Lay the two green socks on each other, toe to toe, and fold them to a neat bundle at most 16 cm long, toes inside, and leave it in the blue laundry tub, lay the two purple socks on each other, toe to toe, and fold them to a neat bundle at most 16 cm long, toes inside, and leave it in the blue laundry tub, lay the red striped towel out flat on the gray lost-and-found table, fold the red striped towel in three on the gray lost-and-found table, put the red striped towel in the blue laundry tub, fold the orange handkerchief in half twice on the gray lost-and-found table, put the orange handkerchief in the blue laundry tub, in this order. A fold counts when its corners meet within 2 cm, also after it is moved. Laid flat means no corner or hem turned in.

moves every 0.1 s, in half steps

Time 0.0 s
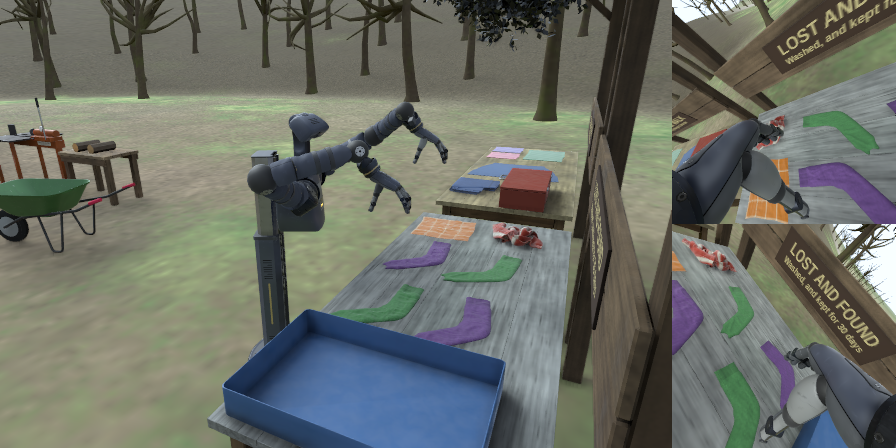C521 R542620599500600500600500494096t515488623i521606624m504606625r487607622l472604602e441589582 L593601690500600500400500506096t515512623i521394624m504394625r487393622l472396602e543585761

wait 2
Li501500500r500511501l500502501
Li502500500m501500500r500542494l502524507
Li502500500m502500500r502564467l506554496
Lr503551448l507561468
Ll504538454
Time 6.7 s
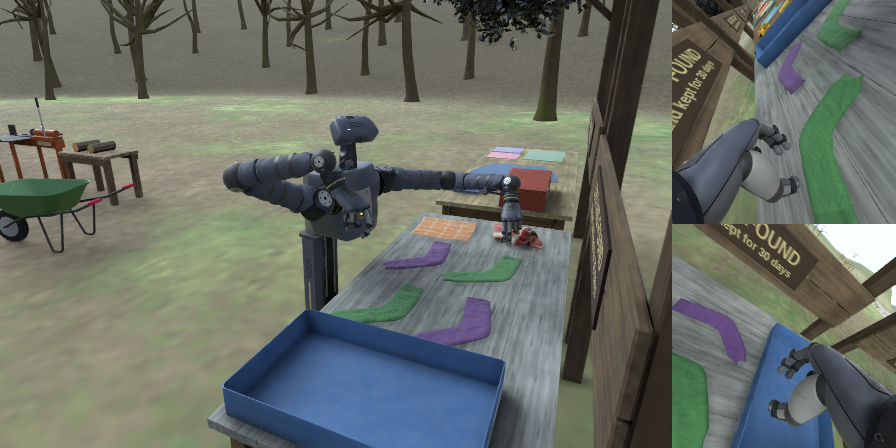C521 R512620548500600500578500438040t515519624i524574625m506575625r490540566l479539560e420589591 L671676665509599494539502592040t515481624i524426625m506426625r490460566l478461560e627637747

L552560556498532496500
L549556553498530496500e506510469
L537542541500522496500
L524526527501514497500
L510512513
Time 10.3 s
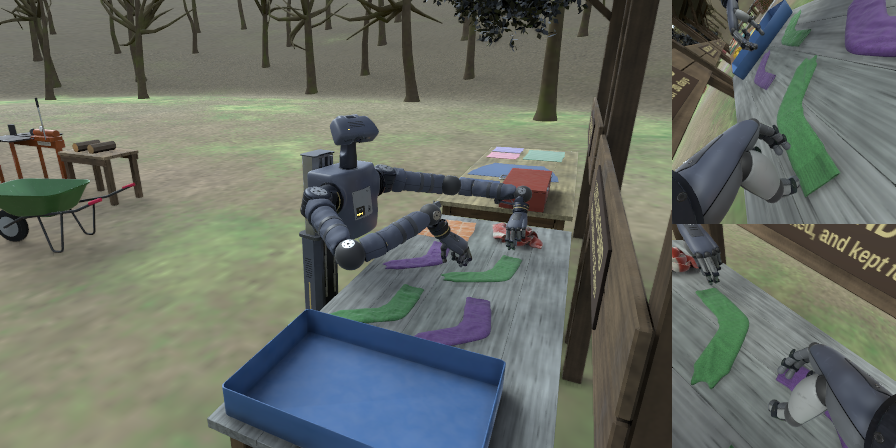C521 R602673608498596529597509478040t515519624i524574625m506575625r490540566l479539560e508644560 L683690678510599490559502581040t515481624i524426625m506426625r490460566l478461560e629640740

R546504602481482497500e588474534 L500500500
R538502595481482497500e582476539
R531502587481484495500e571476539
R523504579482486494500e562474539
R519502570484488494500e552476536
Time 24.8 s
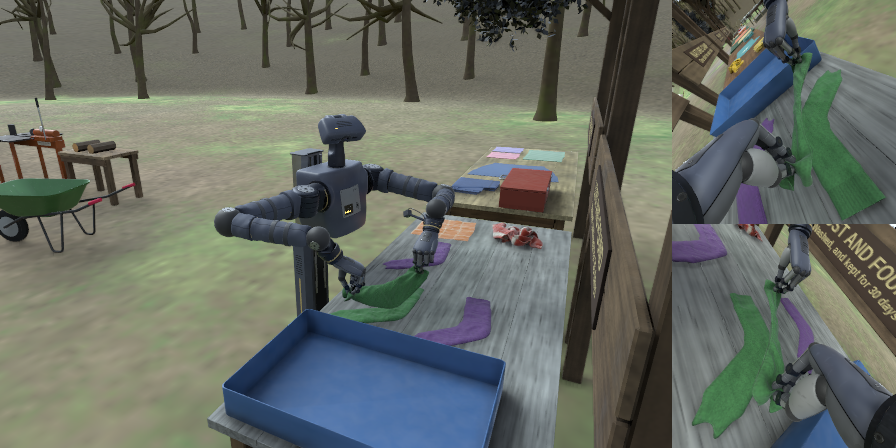C521 R510679564502600500599498511000t515533623i523545624m506545624r490543556l478542551e411624584 L569679600499600499550502587000t514463625i523452625m506450627r490457556l478458551e610640695

R492560512 L492562512
R489560515 L492562517
R487558521 L487558521
R485552526 L484552524
R483546527 L483546527e504518520
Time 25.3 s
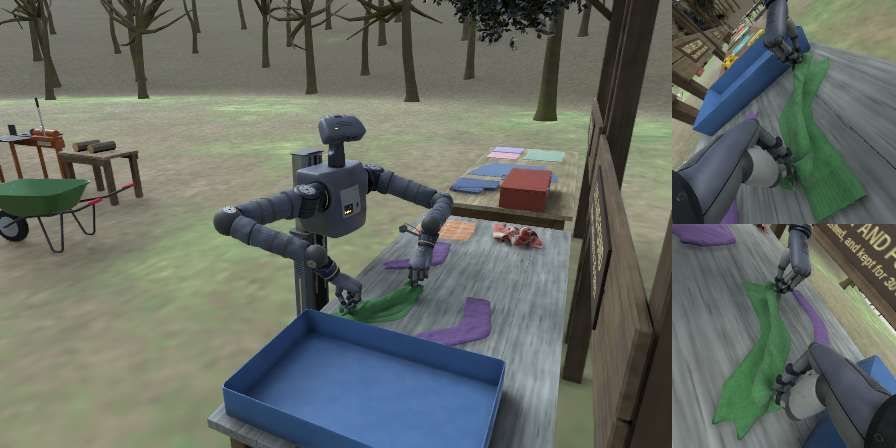C521 R507695569502600500599498511000t515533623i523545624m506545624r490543556l478542551e410624585 L566696605499600499550502587000t514463625i523452625m506450627r490457556l478458551e610649699

R482542525 L483540527
R485538521 L486534523
R489532520 L489530520
R491522515 L491522515
R493514509 L495512509
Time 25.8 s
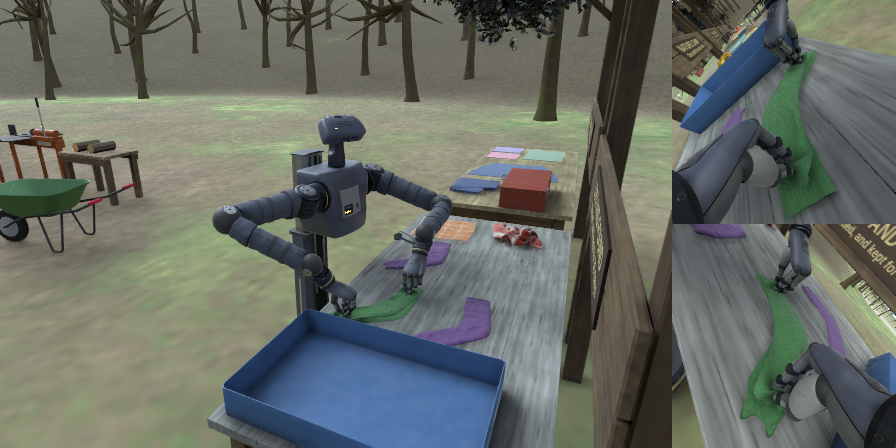C521 R503705574502600500599498511000t515533623i523545624m506545624r490543556l478542551e409623586 L563704611499600498550502587000t514463625i523452625m506450627r490457556l478458551e610653703

R496508506 L496506506
hold
hold
hold
R497504499t504531486i495488493m498488492r500500501l500500501 L503504501t506462480i496513493m498518488r500500501l500500501
R496504500t502514495i500506501m500505498r500499502 L503504503t503484493i499497499m500501496r500500503l500500503
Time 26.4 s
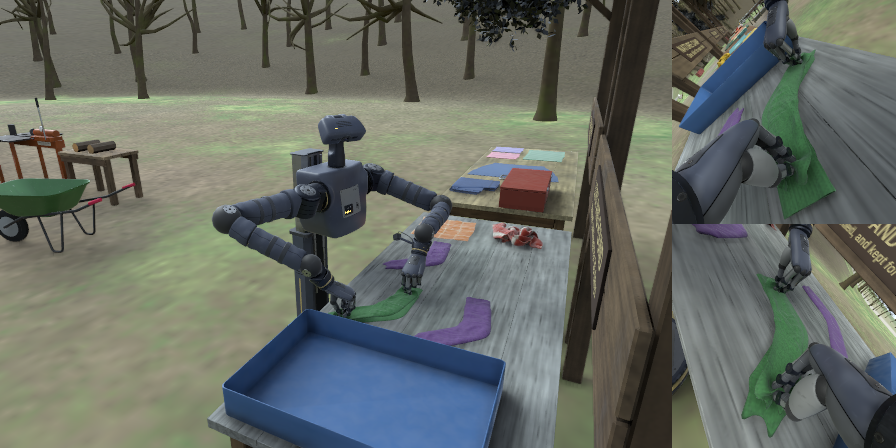C521 R502705575502600500599498511000t515534623i524545624m506545624r490543556l478542551e409623586 L562705611499600498550502587000t514462625i524452625m506450627r490457556l478458551e610653704

R494504501t501492501i502523503m500524502r500499505l501498505 L504504505t501510499i501477502m500484498r500502508l501502506
R493504499t500482502i501528502m500527502r500498505l501497507 L502504506t501521499i501474501m500479499r500501506l501502507
R493504499t500478502i501528500m500525501 L502502506t501527500i500477499m499477499r500501503
R495506498i498525499m499521500r500500502l500499504 L503502503t500523499i498482498m500485500r500500502l501501503
R495506498t500492500i498519498m500516499r500500502 L503502503t500515499i498487498m500492500r500500502l500500501
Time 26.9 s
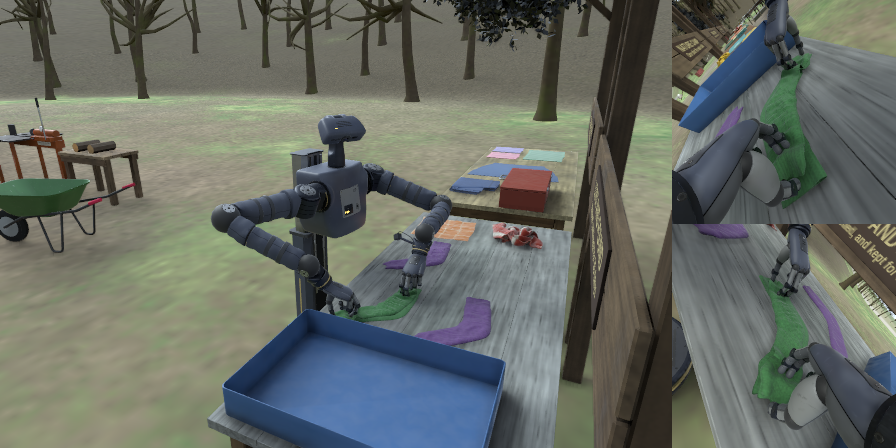C521 R501705575502600500599498511047t515515624i523578624m506578624r490541562l478539559e408622587 L563705613499600499550502587049t515487623i523421624m506424624r490459564l479461559e611653705

R495504498t500499500i498513499m500511500r500500502 L504500505t500501501m500496501l500500501
R495504498t500502500r500500502 L504500505t500495501i500497500r500500502
R495502498t500503500i500501500m500502501r500500502 L504500505t500493501i501505502
R493502499i501498501m500500501 L504500505i501507502r500501501
R493502499i501496502m500497502r500499501 L504500505i501507501m500501500
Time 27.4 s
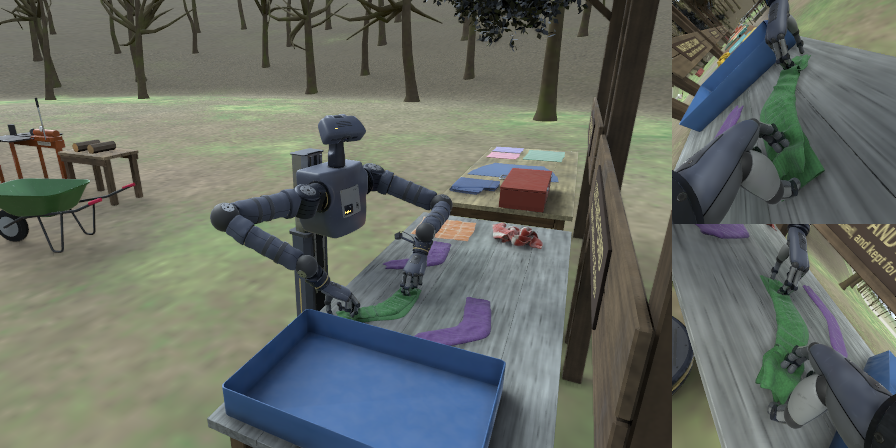C521 R499706575502600500599498511054t515516624i523586624m506585624r490541565l478539559e407622589 L564705614499600498550502587047t515484624i524421625m506421625r490460566l478461560e612653707

R493502499i501494502m500495502r500499501 L502502506t500499500
R493504499t500501500i501493501m501493501 L502502504i500503500m501502500
R491506499i501493500m501493500 L502500504
R490506498i500494500m501494500 L504500505
Ri500494500m500495500 L504502505m500501500
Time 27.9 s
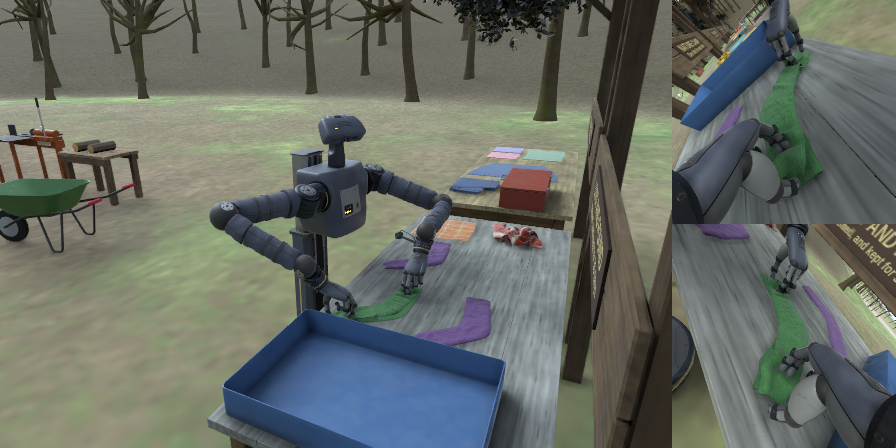C521 R498705575503600500599497511046t515517624i524578625m507578625r490540566l478539559e406621590 L565705616499600498550502587044t515483624i524424625m507423625r490460566l478461560e612653708

R493504499m500496500 L502500504i500501500
R493500499i500496500 L501496502
R495492498e492506508 L501490502m499501501
R495478498m499498501e487504514 L501478502m499501500
R496464500i500501500m499500500e486496517 L502466504i500499500
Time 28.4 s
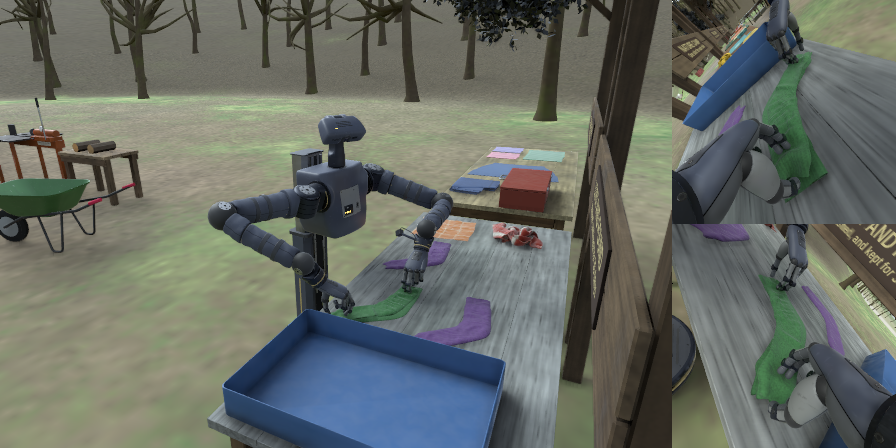C521 R496702574502600500599498511041t515518624i524574625m506574626r490540566l478539559e404621592 L565702616499600499550502587043t515483624i524425625m506424625r490460566l478461560e613652709

R496454502i500502500m500501500e489490515 L502456504m500500499
R500450500e487492516 L501452502m500499500
R500460500i500502500m500502500 L500462500
R500474500i500501500m500501500 L500474500
L500486500
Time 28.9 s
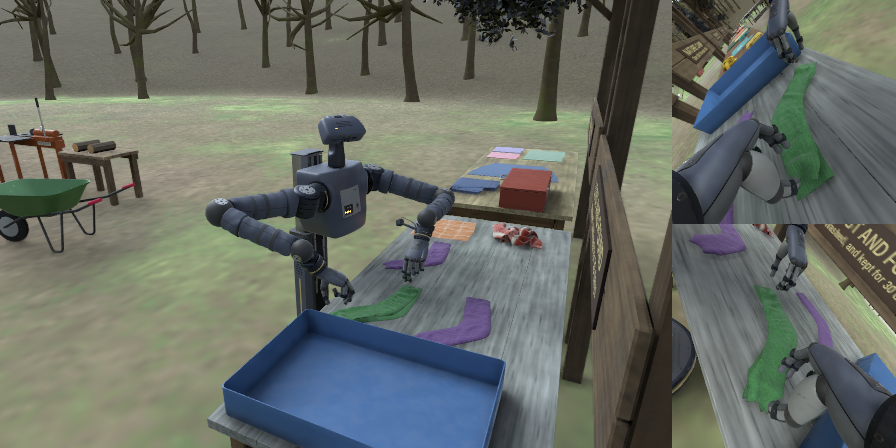C521 R496692574502600500599498511043t515518624i524576625m506576625r490540566l478539559e402620596 L565692617499600499550502587044t515483624i524424625m506424625r490460566l478461560e614647709

R500496500
hold
hold
R504514500500498500500t500496500i500504500m500504500 L505498507
R506530499500496500500 L512492517
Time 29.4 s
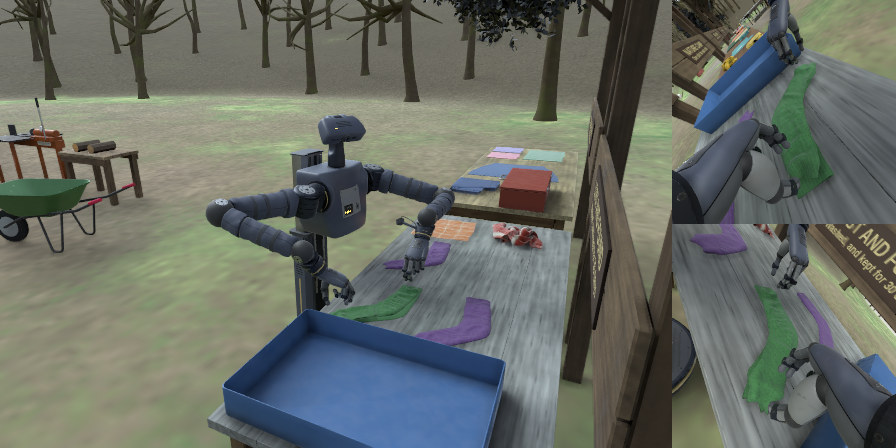C521 R497694574502600500599498512047t515516624i524578625m506578626r490540566l478539559e402620595 L566691618499600499550502587044t515483624i524424625m506424625r490460566l478461560e614646709

R508546499500494500500 L521486530
R511552500500494500500 L529480542
R509548501500494500500 L532478549e515482557
R504536500 L533476551e514480559
R500524500 L533476551e511480556
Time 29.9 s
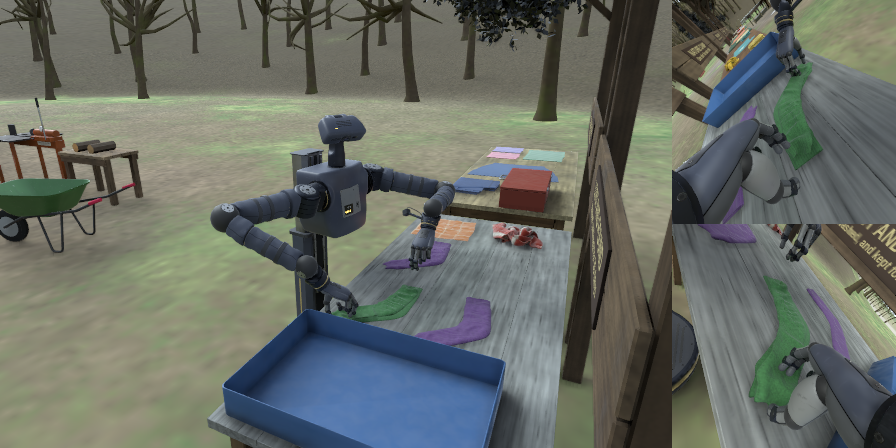C521 R499705574502600500599498517051t515514624i524580625m506580625r490540566l478539559e407622588 L574685630499600498550502587044t515483624i524424625m506424625r490460566l478461560e618643723

R500514500t500505500i500496500m500496500 L533476551
R500512500t500506500i500495500m500496500 L535476551
R502510499m500496500 L534478549
R500510500t500504500i500495500m500496500 L534478549
R500510500t500504500m500496501 L534476549
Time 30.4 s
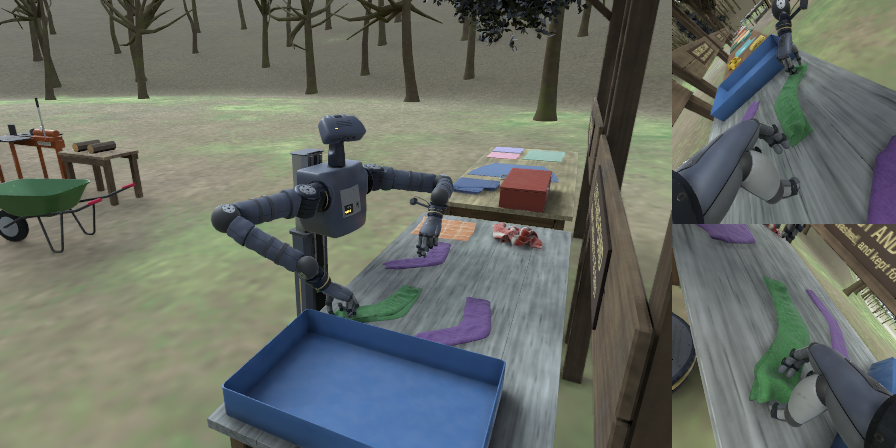C521 R500705574503600500599497517040t515519624i524575625m506575624r490540566l478539559e408623588 L584679645499600498550502587044t515483624i524424625m506424625r490460566l478461560e619639739

R502510499i500496500m500496501 L534476549
R502510499t500504500i500496500 L534476549
R502510499t500504500i500496500m500496500 L533478547
R502510499t500504500i500496500m500496500 L529480542
R502510499t500504500m500496501 L521484530
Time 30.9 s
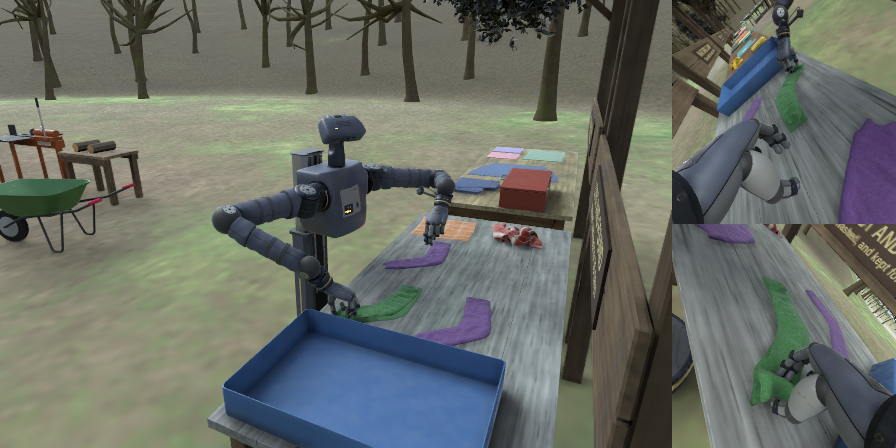C521 R502705575503600500599497517029t515525624i524569625m506569624r490540566l478539559e409623587 L592673658499600498550502587044t515483624i524424625m506424625r490460566l478461560e617636755

R500510500t500504500i500497501m500497501 L514490518
R502510499t500504500i500497501m500497501 L508496508
R502510499t500504500i500497501m500496501
R502512499t500504500i500496500m500496500 L499500498
R502512499t500504500i500496500m500496500
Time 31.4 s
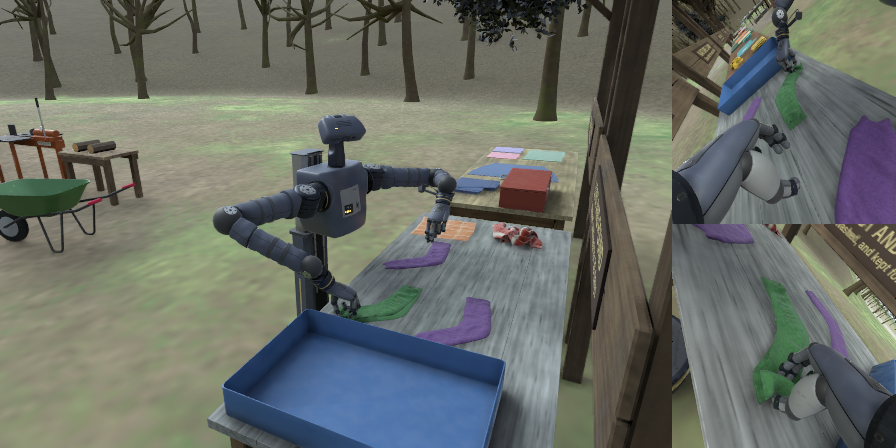C521 R503705575503600500599497517017t515530624i523562625m506562625r490540566l478539559e410624586 L593672660499600498550502587044t515483624i524424625m506424625r490460566l478461560e616635757

R500512500t500504500i500496500m500496500
R500512500t500505500i500497501m500497501
R500510500t500505500i500497501m500497501
R500512500t500505500i500496501m500497501
R500512500t500506500i500495500m500496501
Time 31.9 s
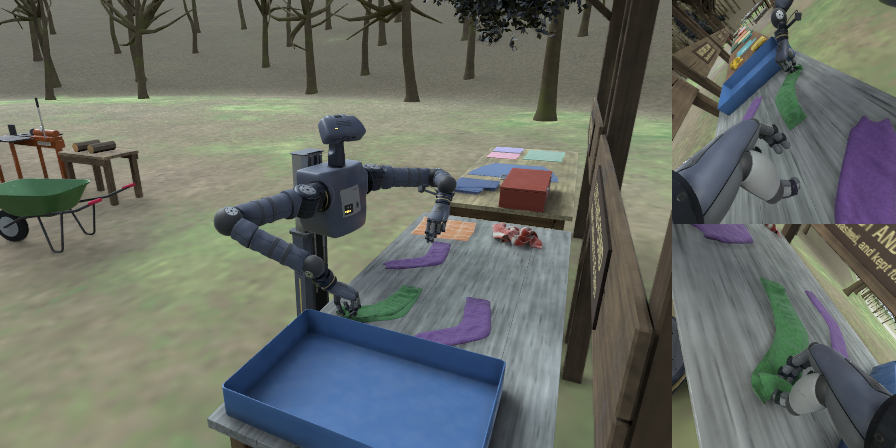C521 R505705575503600500599497517007t515535625i523556625m506557625r490540566l478539559e411624585 L593672660499600498550502587044t515483624i524424625m506424625r490460566l478461560e616635757

R500512500t500506500i500495500m500496501
Rt500508499i501500500m500495500
Rt500504499i500501500m500495500
Rt500513496i499495498m500496498
Rt502528489i497488495m499490494r500500498l501501498
Rt504540480i496481492m498485491r500500497
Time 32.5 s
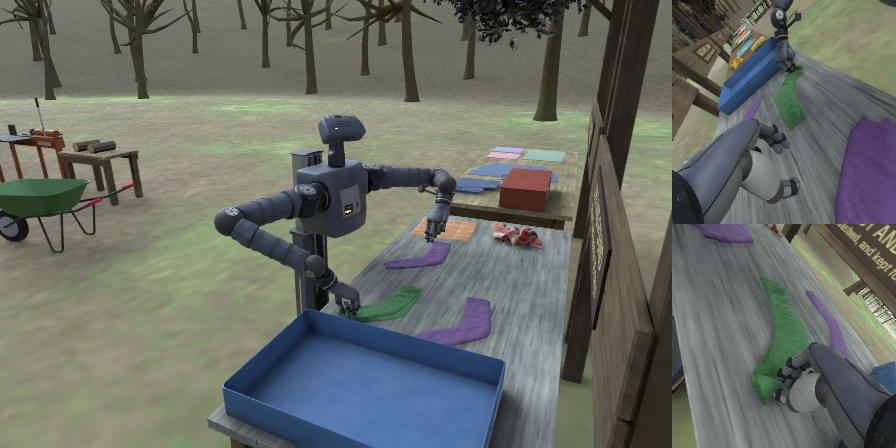C521 R505705575503600500599497517001t515537625i523553625m506553625r490540565l479539558e411624585 L593672660499600498550502587044t515483624i524424625m506424625r490460566l478461560e616635757

Rt505543477i495480491m498483490l501501497
Rr500500497
Rr500500497l500500498
Rr500500497l500500498 L501500497
R496512500t505543476m497483490r500500497l500500498 L500500496
Rl500501498
